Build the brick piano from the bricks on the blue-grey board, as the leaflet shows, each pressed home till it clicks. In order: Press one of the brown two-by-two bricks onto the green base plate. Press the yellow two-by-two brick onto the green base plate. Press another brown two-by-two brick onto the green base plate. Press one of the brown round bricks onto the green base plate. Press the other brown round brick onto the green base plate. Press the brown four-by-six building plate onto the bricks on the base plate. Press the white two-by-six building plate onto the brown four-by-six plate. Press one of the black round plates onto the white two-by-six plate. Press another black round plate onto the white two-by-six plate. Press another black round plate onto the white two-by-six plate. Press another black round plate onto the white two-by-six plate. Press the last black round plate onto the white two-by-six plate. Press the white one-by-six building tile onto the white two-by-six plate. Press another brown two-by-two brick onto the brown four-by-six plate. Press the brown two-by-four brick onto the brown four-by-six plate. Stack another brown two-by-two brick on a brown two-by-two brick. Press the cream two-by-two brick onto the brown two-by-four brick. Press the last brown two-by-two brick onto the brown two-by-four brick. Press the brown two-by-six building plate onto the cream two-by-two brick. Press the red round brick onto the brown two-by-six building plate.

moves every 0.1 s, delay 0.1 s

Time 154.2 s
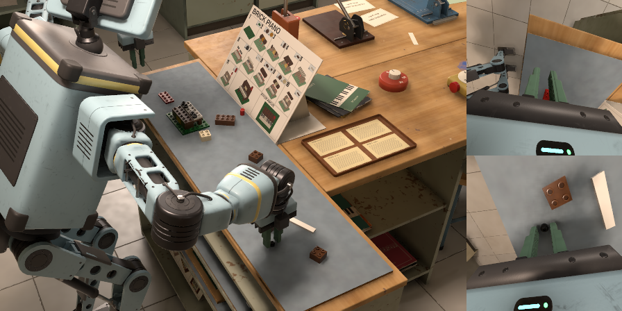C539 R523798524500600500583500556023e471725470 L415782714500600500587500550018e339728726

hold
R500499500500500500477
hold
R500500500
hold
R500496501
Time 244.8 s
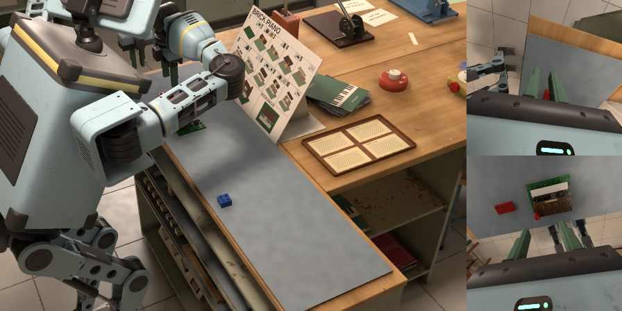C539 R449758656500600501548501412054e497716594 L415782714500600500587500550018e339727726

R509496460
R507502468
R503506481
R501508492
R501506498
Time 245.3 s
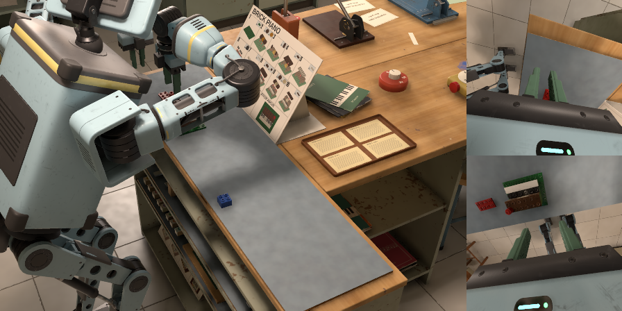C539 R452757640500600501548501412054e504717584 L415782714500600500587500550018e339728726

hold
hold
hold
hold
hold
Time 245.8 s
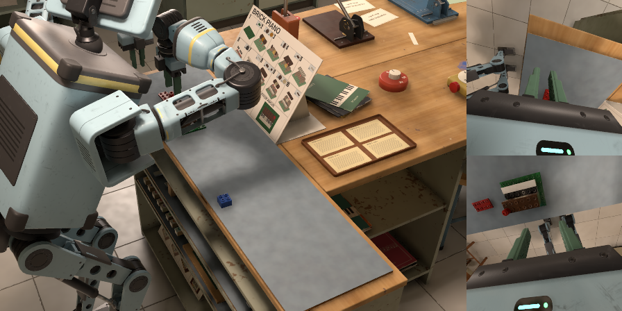C539 R453758640500600500548500412054e504718584 L415782714500600500587500550018e339728726

hold
hold
hold
hold
hold
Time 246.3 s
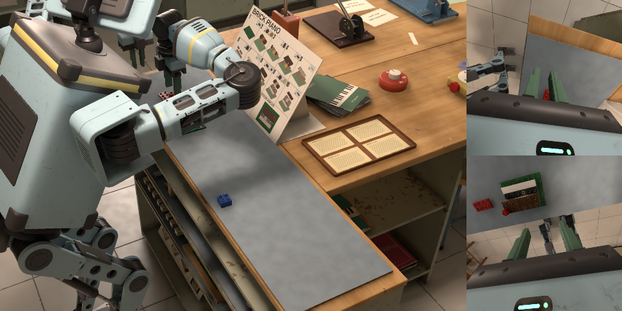C539 R453758640500600500548500412054e504718584 L415782714500600500587500550018e339728726

done
